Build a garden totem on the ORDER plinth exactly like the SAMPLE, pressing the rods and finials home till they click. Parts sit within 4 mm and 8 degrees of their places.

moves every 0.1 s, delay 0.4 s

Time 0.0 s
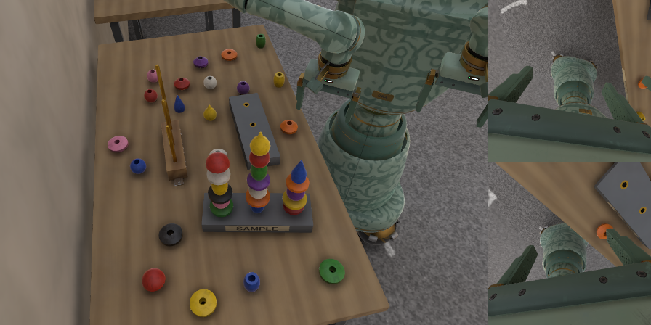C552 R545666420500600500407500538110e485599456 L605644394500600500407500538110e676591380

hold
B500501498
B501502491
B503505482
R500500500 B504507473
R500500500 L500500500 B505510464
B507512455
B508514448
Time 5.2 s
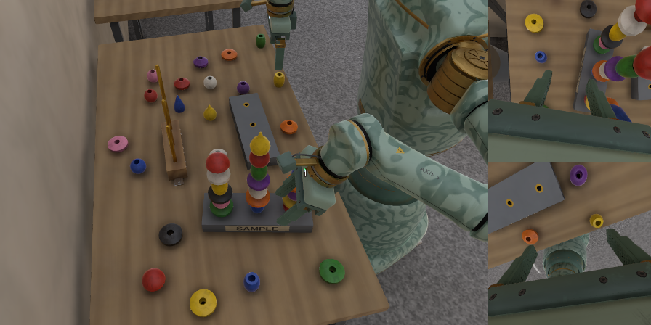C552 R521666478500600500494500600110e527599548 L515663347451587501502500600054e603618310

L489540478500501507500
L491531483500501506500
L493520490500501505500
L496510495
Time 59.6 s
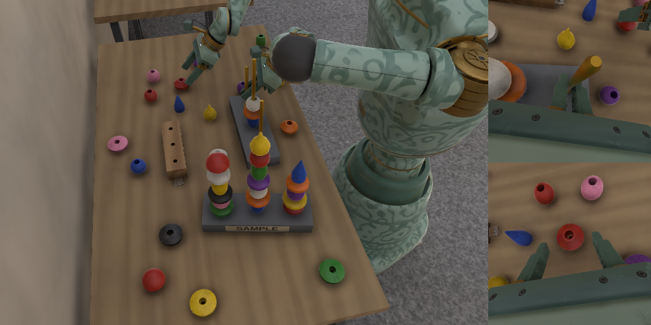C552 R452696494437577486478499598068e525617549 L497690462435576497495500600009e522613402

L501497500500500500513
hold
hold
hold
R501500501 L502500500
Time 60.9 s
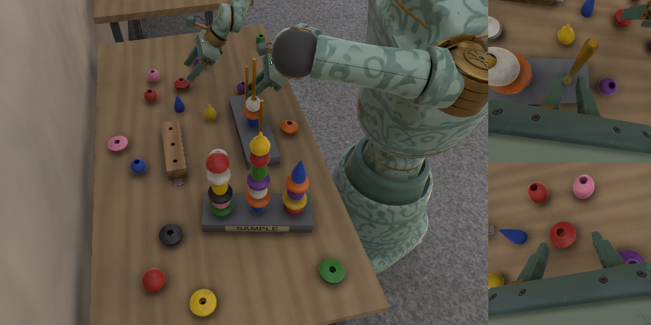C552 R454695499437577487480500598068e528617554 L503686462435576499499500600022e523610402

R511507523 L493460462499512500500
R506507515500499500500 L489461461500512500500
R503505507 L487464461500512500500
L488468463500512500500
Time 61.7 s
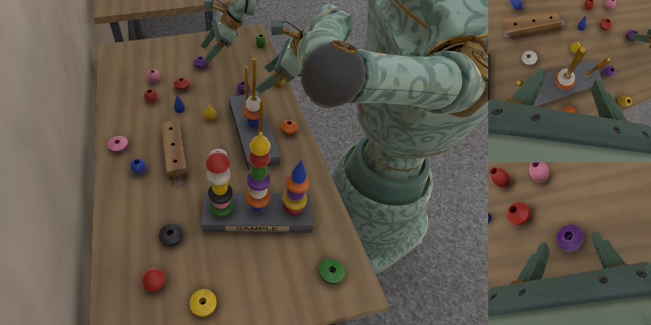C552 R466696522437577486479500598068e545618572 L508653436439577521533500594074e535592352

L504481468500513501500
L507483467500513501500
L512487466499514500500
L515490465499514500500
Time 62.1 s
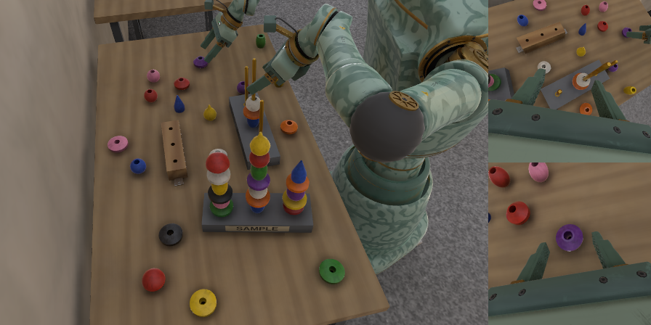C552 R466696522437577486479500598068e545618572 L506644423443577530547499588074e547594335

L520495461500514500500
L524500457500513500500
L527507454499511499500
L527513454499508499500
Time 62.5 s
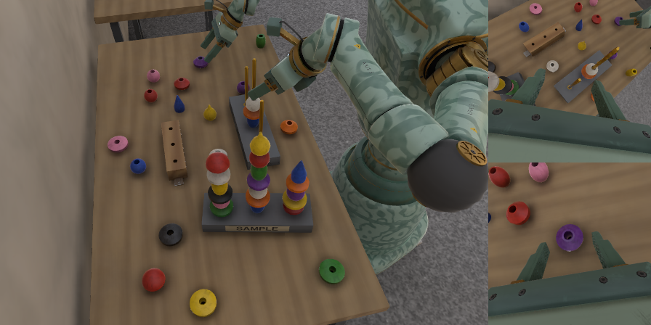C552 R466696522437577486479500598068e545618572 L510636408451576542565500576074e569603318

L525521453
L523526453
L520529454499497499500
Re500499500 L518532455499495499500e549521510
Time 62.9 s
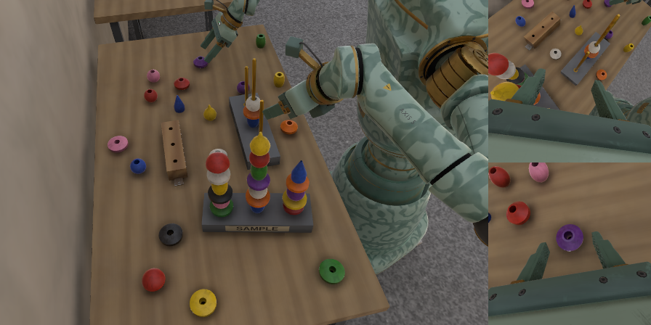C552 R466696522437577486479500598068e545618572 L520637389459576550577500564074e594614311

L518534457499493499500e545521514
L517536458499492500500e542518516
L517538460499490499500e540514517
Re500501500 L517539462499489499500e535514518
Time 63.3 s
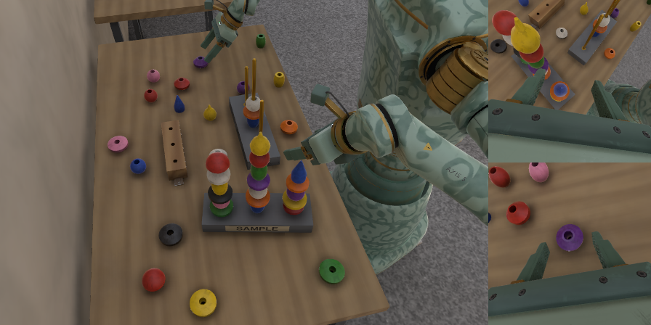C552 R466696522437577486479500598068e545618572 L528646373459576551577500563074e612621312

L518540465499489499500e533516520
L520542467499489500500
L522545472499488500500
L522545476499488500500e526516524
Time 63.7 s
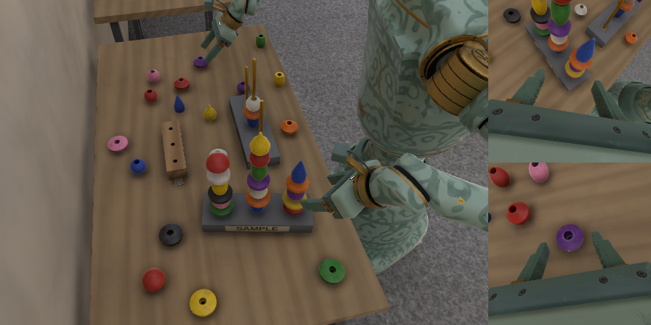C552 R466696522437577486479500598068e545618571 L535661355453576545569500572074e631629318

L520545480499489499500e520511519
L517542484500490499500e512499510
L511533488500492500500e504490501
L505523492499495500500e501490498
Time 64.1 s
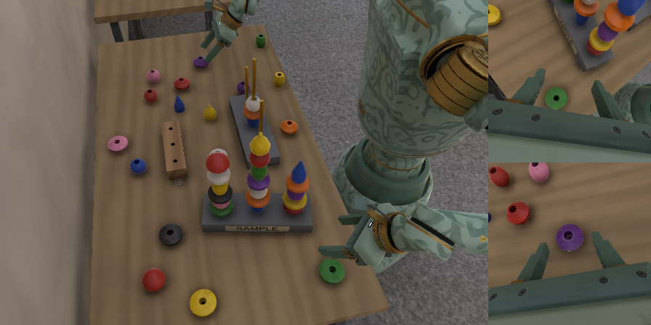C552 R466696522437577486479500598068e545618571 L544682340446576536555500584074e647637329

L501511496e498494496
L501503499
hold
hold
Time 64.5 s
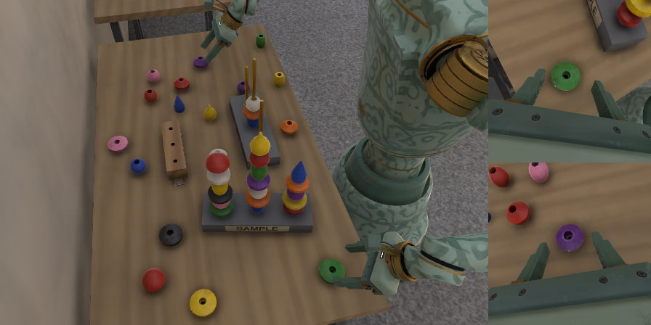C552 R466696522437577486479500598068e545618572 L549698334442576528543500590074e650636331

R495505498
R490511496
R488516495
R489517497
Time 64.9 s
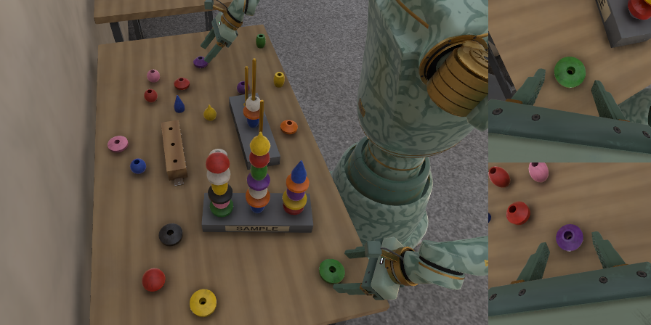C552 R466696522437577486479500598068e545618571 L550699333442577527543500590074e649635331

R492513498
R497508499 L500500500
R499504500
R500501500
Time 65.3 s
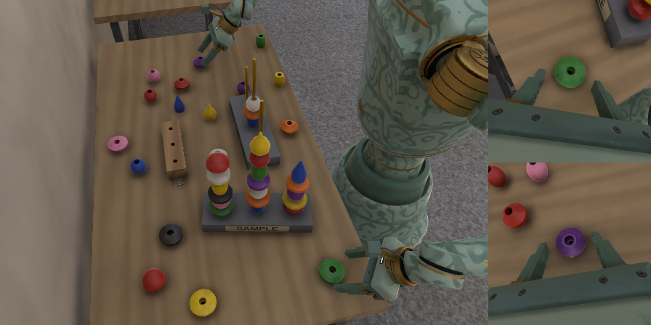C552 R461701520437577486479500598068e541621567 L550699333442577527543500590074e649635331

hold
R501499500500500500478
hold
hold
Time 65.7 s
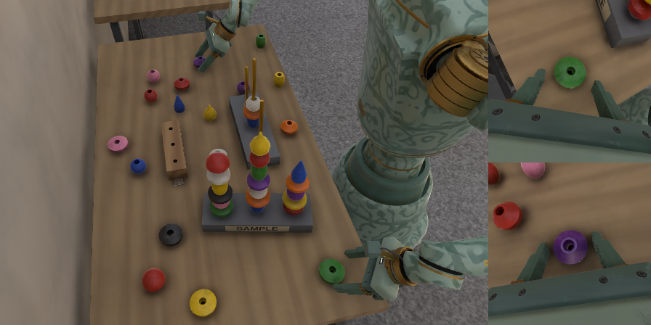C552 R460705520437577487479500598068e539623566 L549699333442577527543500590074e649635331

hold
R500498499
R502491496
R505482491
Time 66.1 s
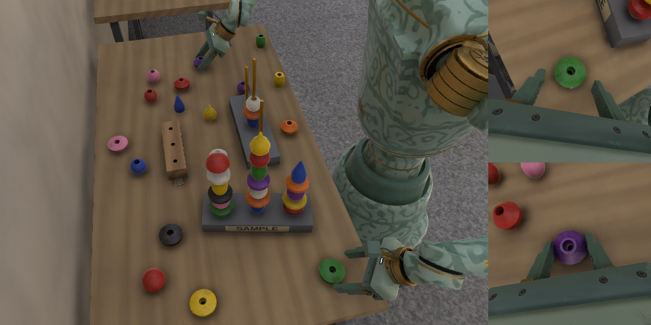C552 R460704520437577486479500598049e540623566 L549700333442577527543500590074e649635331

R510472483500501500500
R515466474500502500500e499483500
R519464466500502500500
R521465461
R522465460500501500500
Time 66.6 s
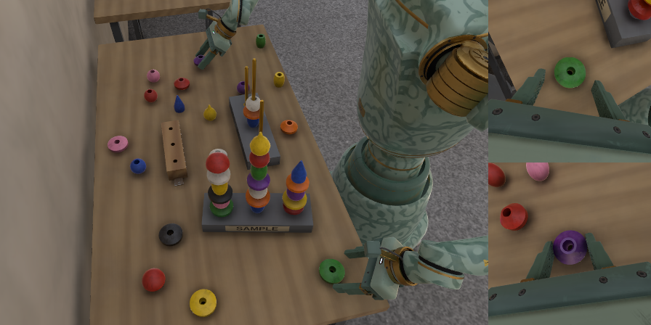C552 R461700518437577487479500598050e540620567 L549699333442577527543500590074e649635331

R522465460
R522463460e487477483
R522463460e486474480
R521462461e486473477
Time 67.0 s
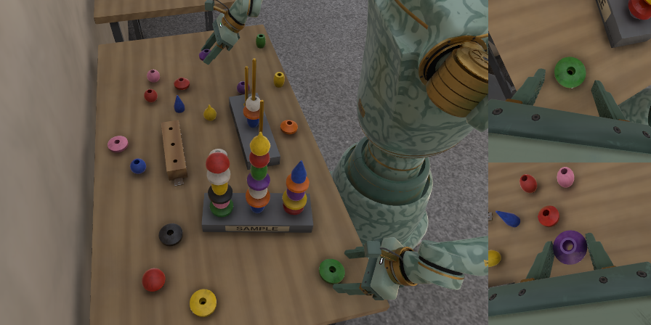C552 R468687505437577488481500598050e539615566 L549700333442577527543500590074e649635331

R521463462e487472475
R521462462e488468470
R521461461e491465468
R521462461499501500500e494464465
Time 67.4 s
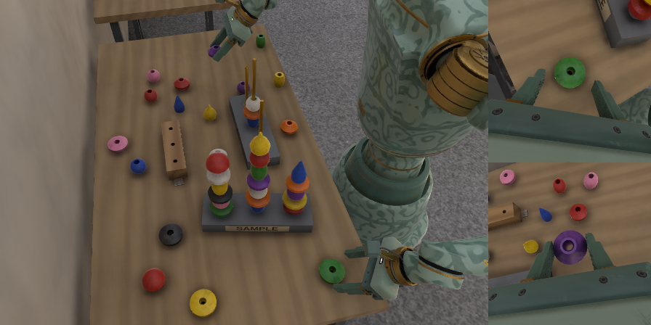C552 R477672489437576489482500598050e534606559 L549699333442577527543500590074e649635331

R522463461
R523464461500499499500
R524465461500498499500
R523469461499498500500
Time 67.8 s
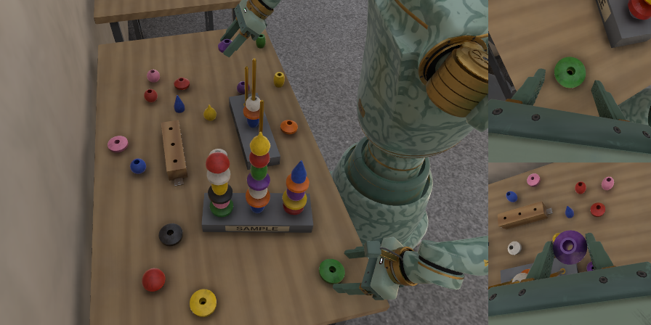C552 R486656473437576489482499598050e529593547 L549700333442577527543500590074e649635331

R522476462500497500500
R515488469500497500500
R509499478
R503502489499499500500
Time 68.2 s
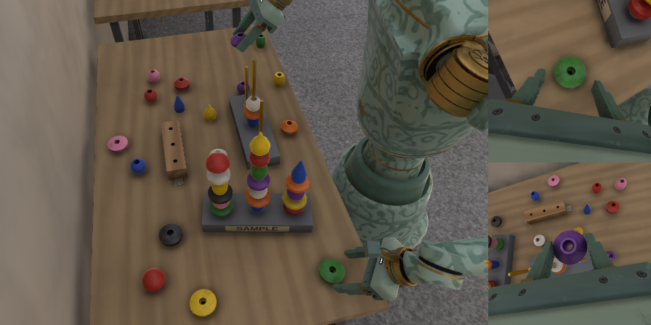C552 R497639455437577488482500598050e530575528 L549700333442577527543500590074e649635331

R501501496
hold
hold
R501506500 L495503503
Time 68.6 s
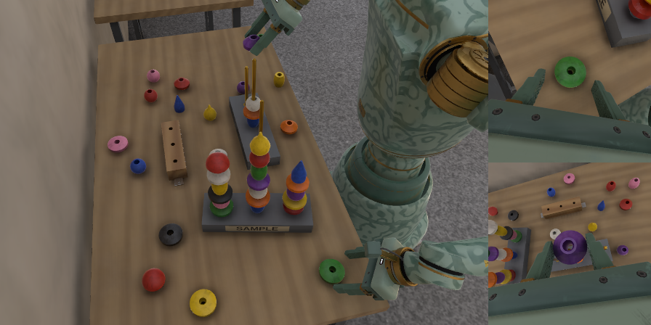C552 R502635444437577487479499598050e530572519 L550700333442577527543500590074e649635331

R501512500 L490506506
R500515500 L488509506
R500516501 L489510505500499500500
R501522501 L493508504
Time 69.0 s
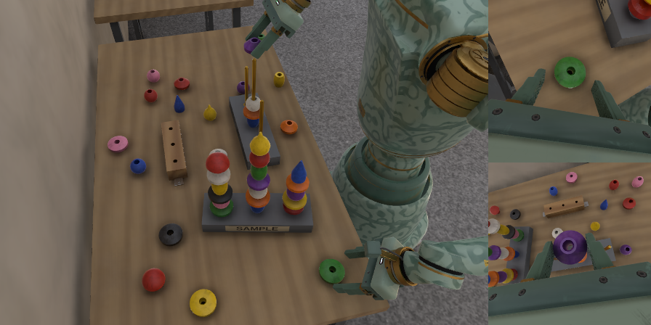C552 R502636443437577486478500598050e530572518 L549700333442577527543500590074e649635331

R501530500 L497505502500500500478
R500540500
R500547500
R501546500
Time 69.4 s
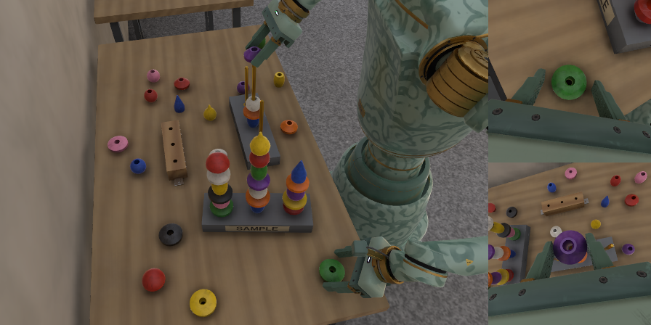C552 R502644443437577486478500598050e527576516 L544704336442577527542500591074e644637327

R501538500
R501526500
R501515500
R501507500
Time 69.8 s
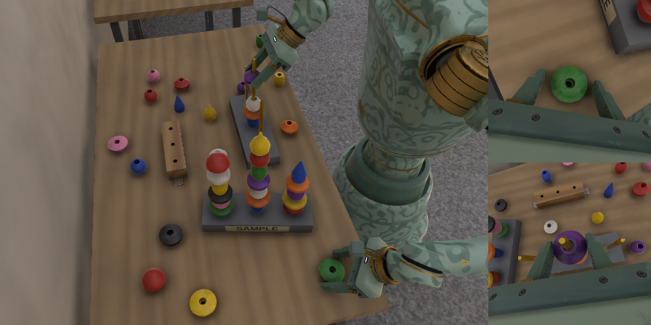C552 R502663443437577486478500598050e521586511 L544705336442577527542500591067e644637327

R501504500500500500510
hold
hold
hold
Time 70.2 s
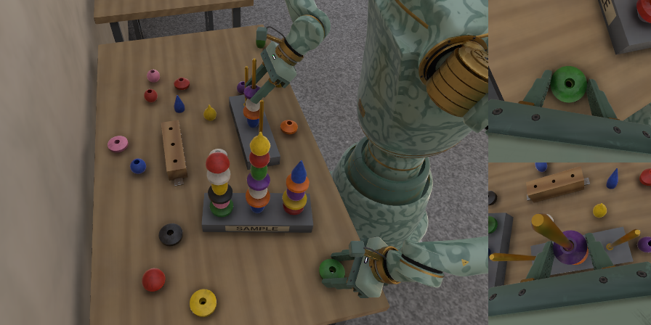C552 R502670443437577486478500598050e519591509 L544705336442577527542500591055e644637327

R500498501 L500498501
R498492500 L497491502e500500500
R495483499500501500500 L493481504500501500500
R489473496500502500500 L487468506500502500500
R482466494500503500500 L482458508500503500500e488486488
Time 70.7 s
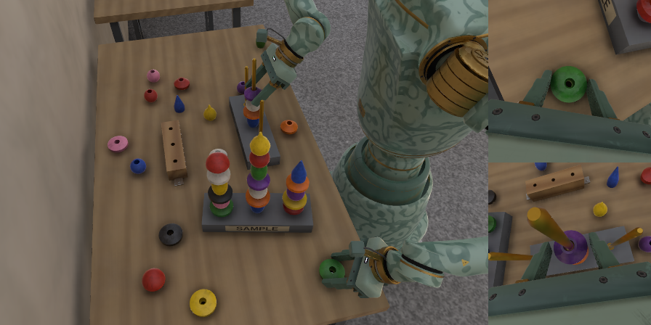C552 R502671443437577486478500598060e519592509 L544705336442577527542500591055e644637327

R474464496500503500500 L477453509500503500500e484489487
R469467500500502500500 L475450509500504501500e481489486
R467477509500502500500 L474449510501504501500e477487484
R466490520 L474450510501503500500e473488484
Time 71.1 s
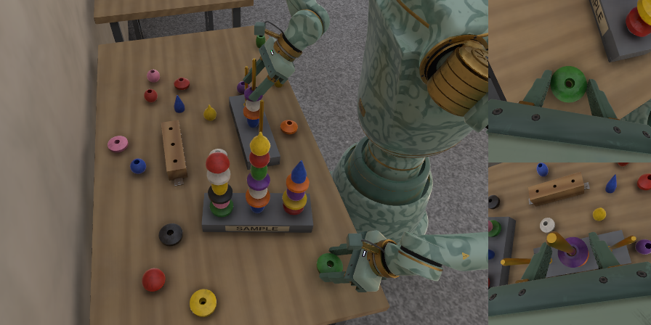C552 R500665442437577487480500598060e520588510 L541697337442577528543500590055e642634325

R466503530 L473450511500503500500e470489484
R467511537 L472449511500503501500e467488485
R469518540500499501500 L473450512500502501500e465487487
R471523539 L474450512500502501500e463487489
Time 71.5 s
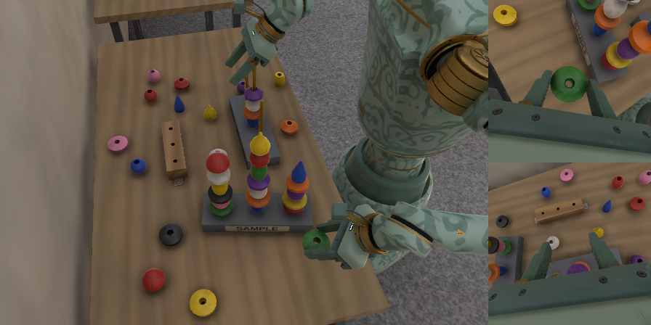C552 R486651443437577490484500599060e522585517 L530674341444577531549500587055e631627318

R473527537 L474450514500501500500e461487490
R473530536 L474451516500499500500
R473532534 L475452521500497501500
R473531532 L476454526500495501500
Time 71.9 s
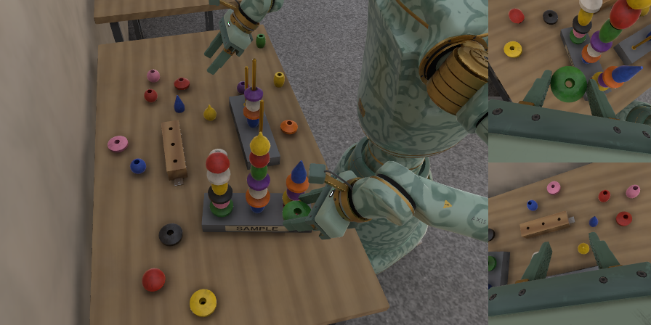C552 R472657458437577489483500598060e522594532 L519653346445577533552500586055e617622312

R472531532 L479461535500493501500
R470530533 L481469543500491501500
R468527533 L485481550501490501500
R466523533500499501500 L490491554501489500500
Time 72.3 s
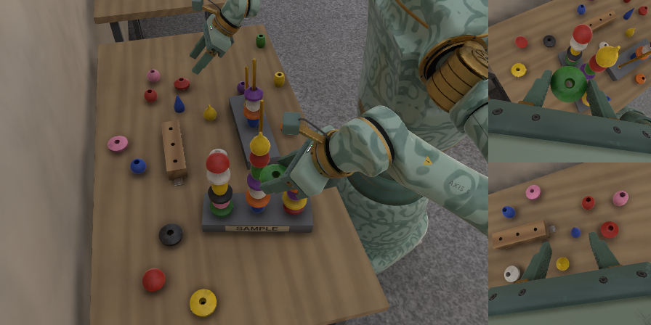C552 R461670473437577489483500598060e522605541 L508632354444577532550500587055e599615310

R466521533500498501500 L495501553501489500500e460476515
R466520533500498500500 L499508550500489500500e460478518
R468520530499498500500 L503513547500489501500e463480519
R471519524 L505518544501488500500
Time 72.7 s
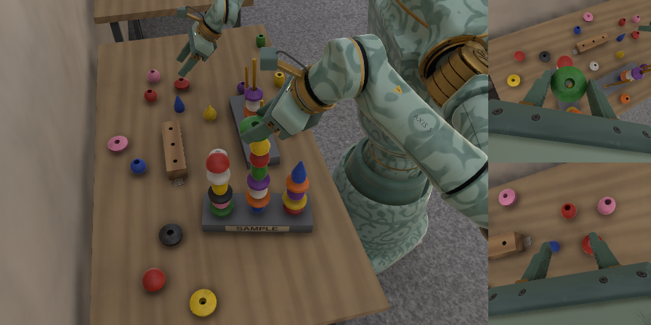C552 R447682486437577489482500598060e523614545 L501622372440577524538500593055e579606314

R478516517500499501500 L508521540501488500500
R485510510 L510523537501488500500
R493505503 L511525535501488500500
L511528534501488500500
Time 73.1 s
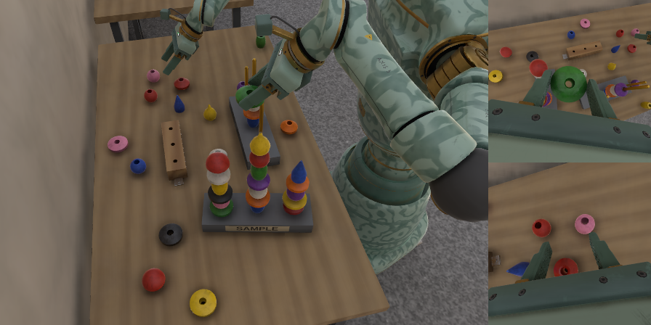C552 R433691500437577487479500598060e522621543 L500626393437576514522501597055e563597323

L511530533500488500500
L510530530500488500500
L507524523501490500500
L503518515501493500500
